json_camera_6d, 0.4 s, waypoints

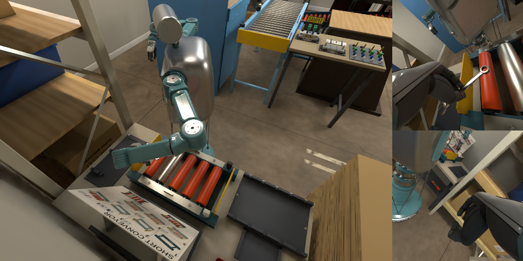R -329 -543 1446, -2 65 76, -32 71 -63, 9, tips 17 30 106, 18 64 107, 7 44 75. L -273 138 913, -3 61 79, 9 79 -61, 9, tips 15 -36 124, 21 -60 125, 4 -60 125. Base. Camera 941, 1 -65 -76
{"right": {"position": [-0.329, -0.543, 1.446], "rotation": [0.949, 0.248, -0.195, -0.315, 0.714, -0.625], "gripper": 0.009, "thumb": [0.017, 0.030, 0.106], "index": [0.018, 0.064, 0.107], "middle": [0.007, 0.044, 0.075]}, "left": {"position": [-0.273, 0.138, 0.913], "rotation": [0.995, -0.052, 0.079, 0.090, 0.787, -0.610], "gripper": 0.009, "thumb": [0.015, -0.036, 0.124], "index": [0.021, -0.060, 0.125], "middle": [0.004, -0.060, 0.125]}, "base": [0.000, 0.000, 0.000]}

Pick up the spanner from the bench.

{"right": {"position": [-0.329, -0.543, 1.446], "rotation": [0.949, 0.248, -0.195, -0.315, 0.715, -0.624], "gripper": 0.009, "thumb": [0.018, 0.030, 0.106], "index": [0.018, 0.064, 0.107], "middle": [0.007, 0.044, 0.075]}, "left": {"position": [-0.194, 0.163, 0.909], "rotation": [0.978, 0.171, -0.123, -0.211, 0.766, -0.607], "gripper": 0.000, "thumb": [0.016, -0.046, 0.121], "index": [0.020, -0.054, 0.123], "middle": [0.004, -0.057, 0.123]}, "base": [0.000, 0.000, 0.000]}
